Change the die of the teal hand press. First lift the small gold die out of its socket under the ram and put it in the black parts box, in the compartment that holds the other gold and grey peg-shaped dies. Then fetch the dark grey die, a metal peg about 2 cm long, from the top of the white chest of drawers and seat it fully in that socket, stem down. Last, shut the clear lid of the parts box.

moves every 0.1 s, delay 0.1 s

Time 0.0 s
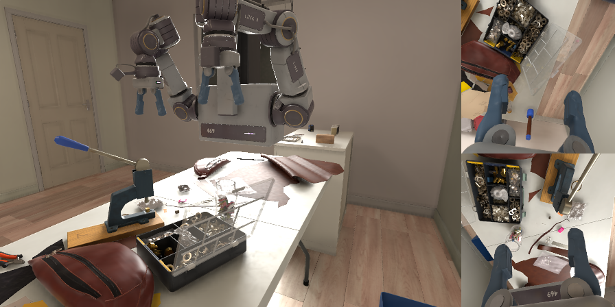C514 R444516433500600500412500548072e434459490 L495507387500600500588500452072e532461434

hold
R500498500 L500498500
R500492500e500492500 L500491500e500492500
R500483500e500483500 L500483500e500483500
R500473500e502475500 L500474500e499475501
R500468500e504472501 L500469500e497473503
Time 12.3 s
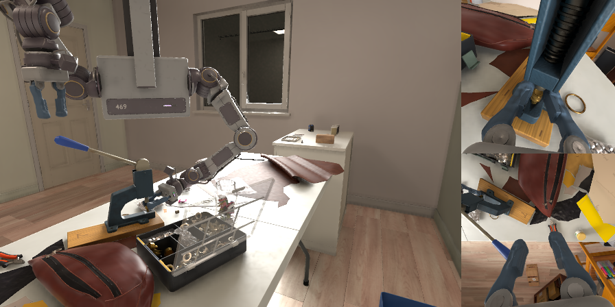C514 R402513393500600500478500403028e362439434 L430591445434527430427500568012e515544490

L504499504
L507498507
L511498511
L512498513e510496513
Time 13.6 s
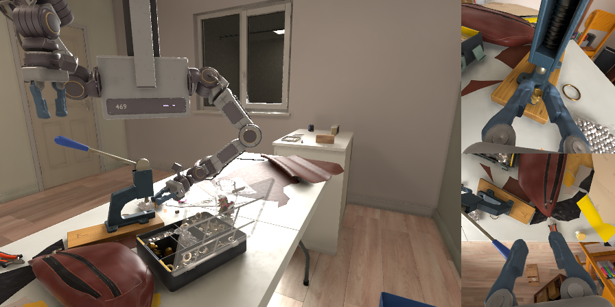C514 R402513393500600500478500403028e362439434 L436590451434527430427500568012e519541494

L526488491505500495500
L531483482509501491500
L532480473512502488500
L527481463514502485500
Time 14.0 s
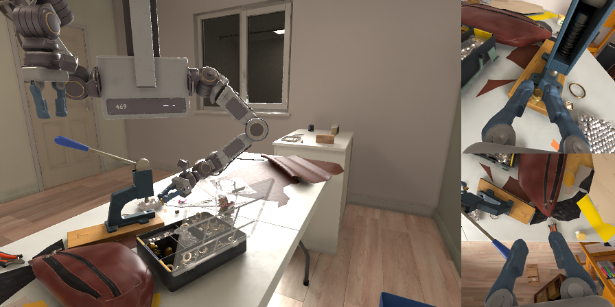C514 R402513393500600500478500403028e362439434 L443586449436533431427500568012e526534494

L522484455515502483500
L516488448516502483500
L514490443516502482500e497461451
L512493441516502482500e487463446
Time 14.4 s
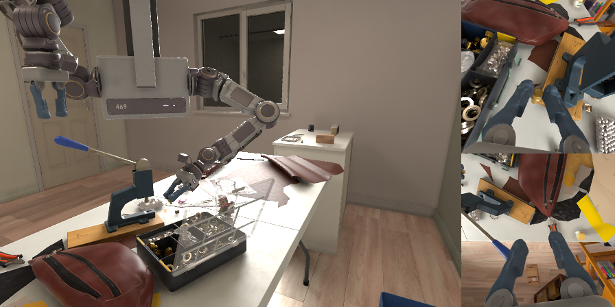C514 R402513393500600500478500403028e362439434 L451581435441555441429501571012e533520484

L512495441517502481500e477465443
L511499444517501481500
L509504447517501481500
L507508450517501481500
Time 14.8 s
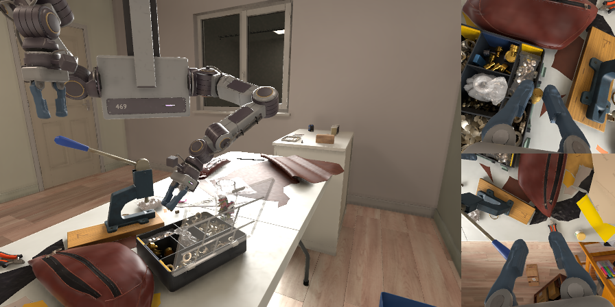C514 R402513393500600500478500403028e362439434 L455579415453575454432501573012e528508466

L505511452517501482500
L505512455516501483500
L504511460515501484500
L503509470511501488500
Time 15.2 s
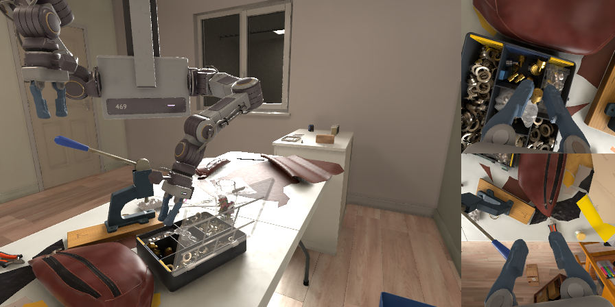C514 R402513393500600500478500403028e362439434 L458583398469591472433501574012e511502449

L501506480508501491500
L501504490
L501502496
hold
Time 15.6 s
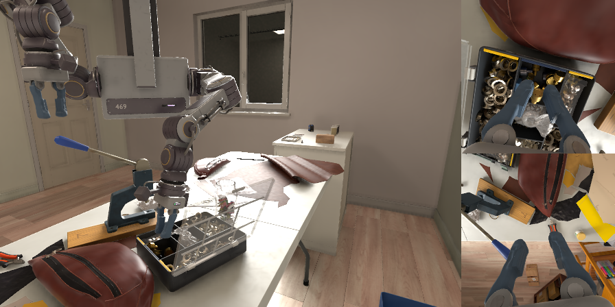C514 R402513393500600500478500403028e362439434 L458585390480596482434500575012e494502443

hold
hold
L499504500
L499508500
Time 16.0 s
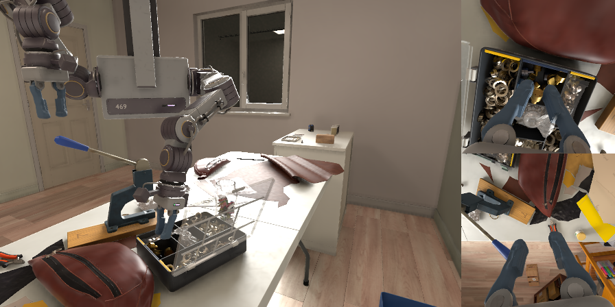C514 R402513393500600500478500403028e362439434 L459585389481597483434500575012e494502443

L499515500
L500522501
L500526501
L500526501
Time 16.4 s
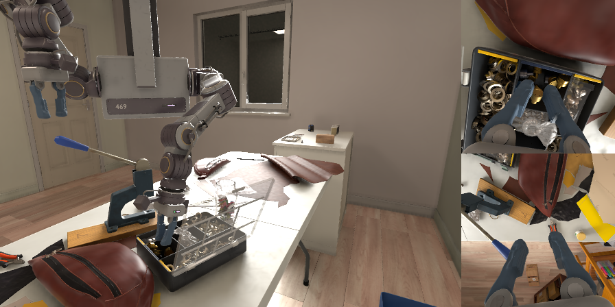C514 R402513393500600500478500403028e362439434 L458590389480597483434500575012e492504443

L500522500
L500517500
L500512500
L500507500
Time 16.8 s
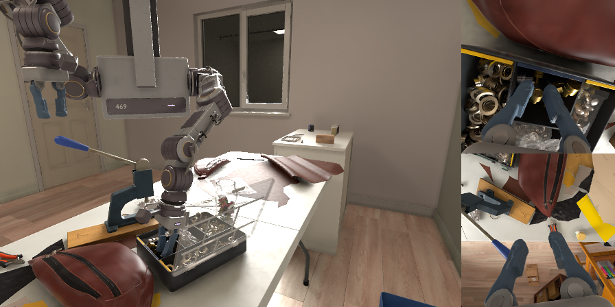C514 R402513393500600500478500403028e362439434 L458598390480597483434500575012e488510443

hold
hold
hold
hold
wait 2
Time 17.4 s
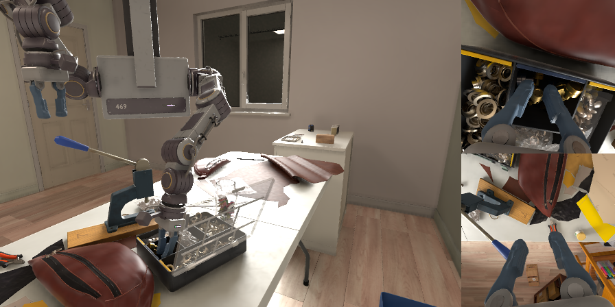C514 R402513393500600500478500403028e362439434 L458599389480596483434500575012e487511443

hold
L500501500500500500510
L500501500500500500506
hold
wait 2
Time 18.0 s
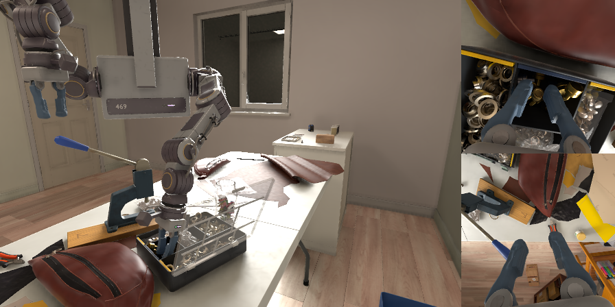C514 R402513393500600500478500403028e362439434 L459599389480596482434500575018e487511443

hold
L499499502
L499494502
L499485502
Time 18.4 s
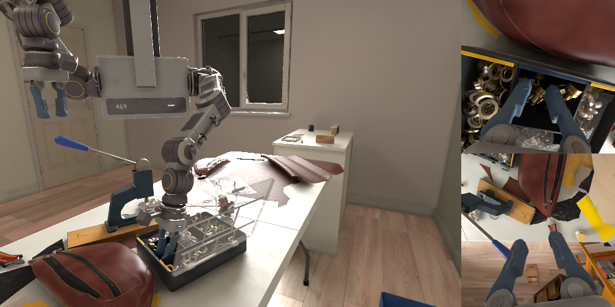C514 R402513393500600500478500403028e362439434 L459599389480596482434500575018e487511443

L500473501
L503463502500499501500
L506457506501498503500
L511454514501495508500
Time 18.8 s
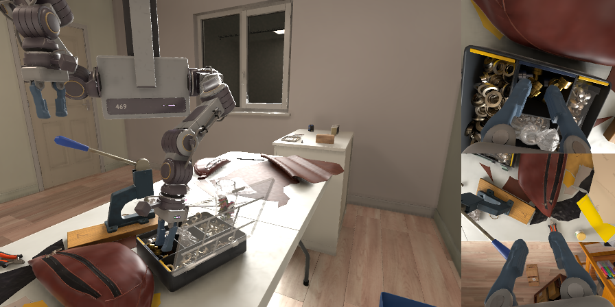C514 R402513393500600500478500403028e362439434 L458591390480596482434500575018e492506443

L517452522501491512500
L522451529501488516500
L526451533501487519500
L527451535501486520500
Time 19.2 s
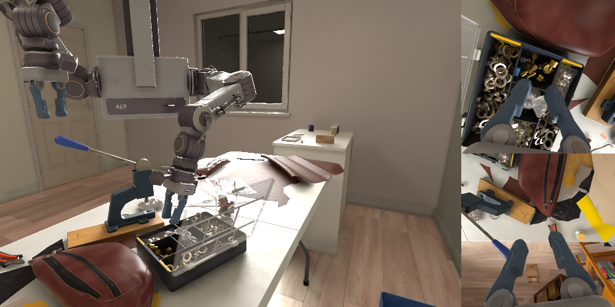C514 R402513393500600500478500403028e362439434 L463575396471594480428492569018e510497448

L527450535501486521500
L526452534501486520500
L525454532501487519500
L522461528501489516500
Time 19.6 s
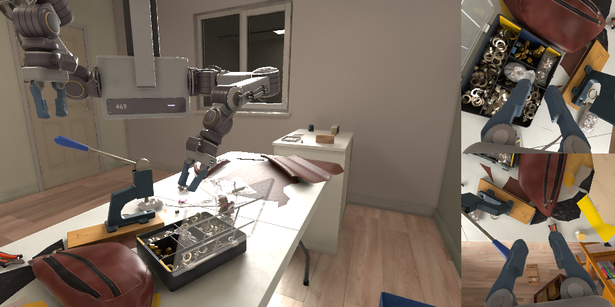C514 R402513393500600500478501403028e362439434 L472559408454585474421475556018e530493466

L516471521501492512500
L510482513501495508500
hold
hold
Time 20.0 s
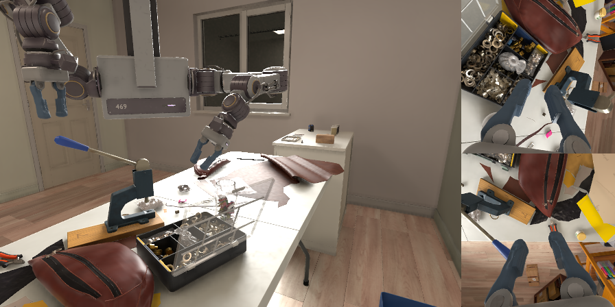C514 R402513393500600500478501403028e362439434 L478548415445578469420462547018e539491481

hold
hold
hold
B500503502
B500507505
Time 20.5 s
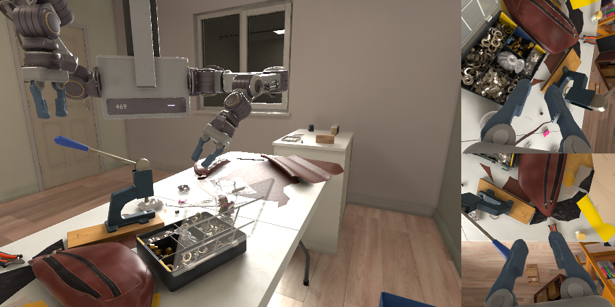C514 R402513393500600500478500403028e362439434 L479547416444577469421461546018e539491482

B499511509
B499516513
B498521518
B498526522
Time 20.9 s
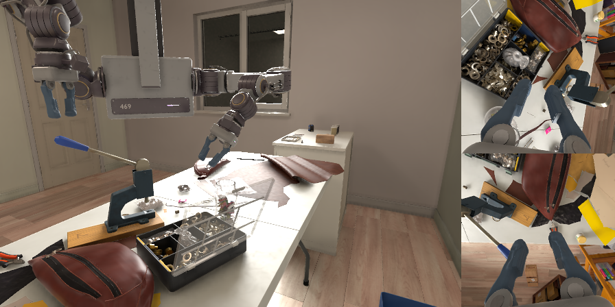C514 R409513394500600500480500402028e368439434 L484547419445577468420461545018e544491486

B497530525
B497534528
B497538532
B496542536
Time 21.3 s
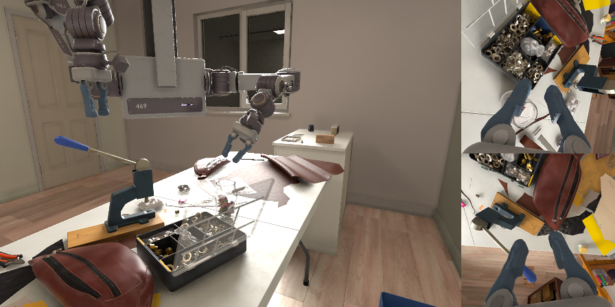C514 R428513398500600500487500401028e384439435 L501547428447577464417461539018e556491500

B495546539
R500501501 B495550541
B495553544
B494556548
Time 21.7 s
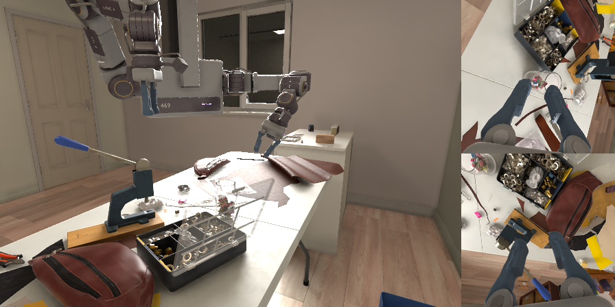C514 R457513407500600500498500400028e409439439 L526547446452577458413461529018e572491523

L500500501 B493560551
B493563553
B493565555
B493567557
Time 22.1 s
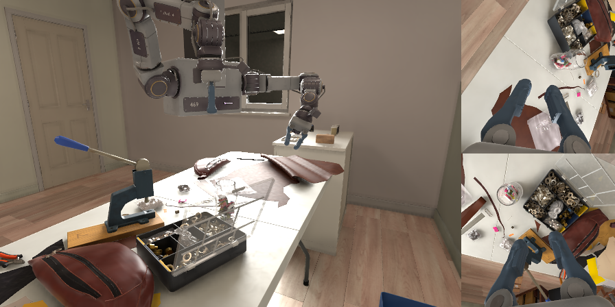C514 R493513424500600500513500401028e441439448 L556547472458577451409461516018e590491556

B492570558
B491572560
B491573561
B491574563
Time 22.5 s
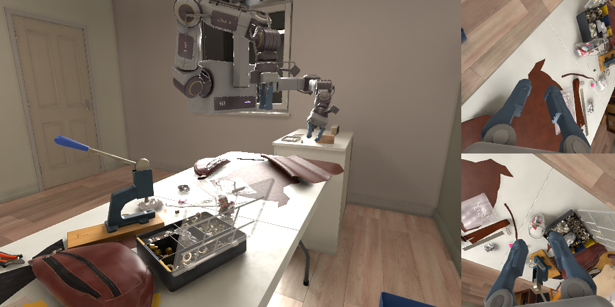C514 R531513450500600500530500405028e476439465 L585547508467577445408461500018e604491596

B491575564
B491576564
B491577564
B491577564
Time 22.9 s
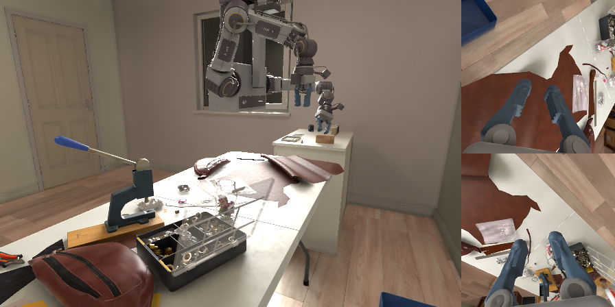C514 R567513485500600500547500412028e510439490 L609547553478577440410461483018e611491643

B490576565
B490576564
B491575564
B492574563
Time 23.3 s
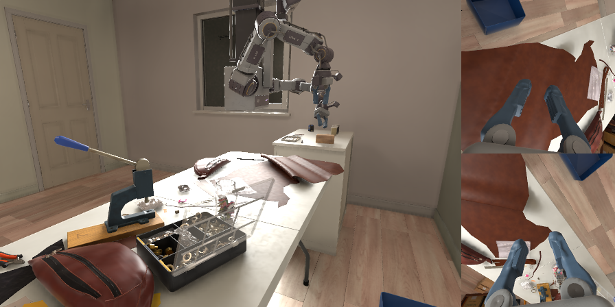C514 R596513528500600500563500422028e539439521 L625547602490577437415461466018e610491691

B492573562
B491572560
B491570558
B492567556
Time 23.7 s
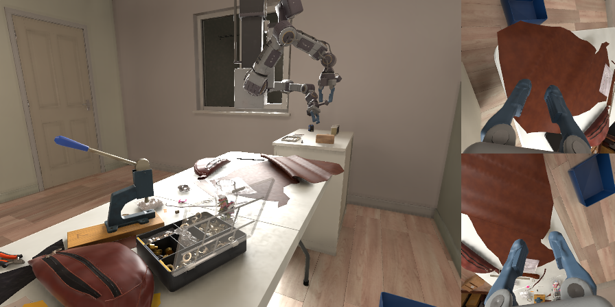C514 R616513573500600500576500435028e561439556 L631547651502577436422461451018e600491736

B493565555
B494562553
B494559550
B494556547
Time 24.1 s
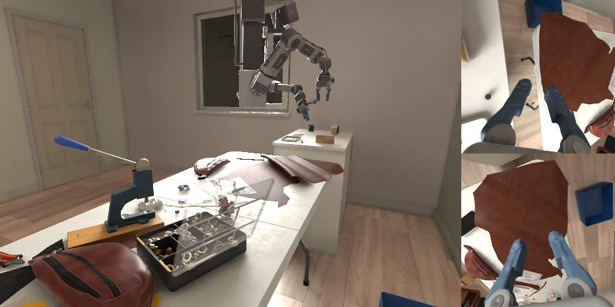C514 R627513616500600500586500449028e575439590 L628547696512577437431461439018e584491774

B494553545
B495550542
B496546539
B496542535
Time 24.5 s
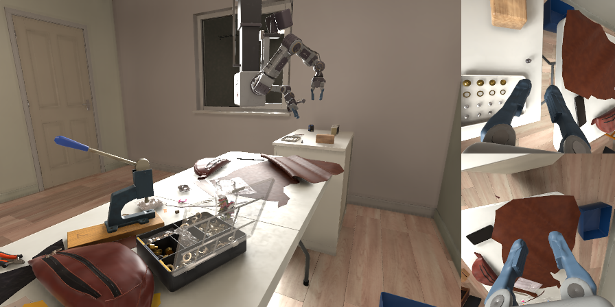C514 R630513652500600500592500461028e583439620 L621547731521577439440461430018e567491802

B496538532
B497534528
B498529525
B498525521
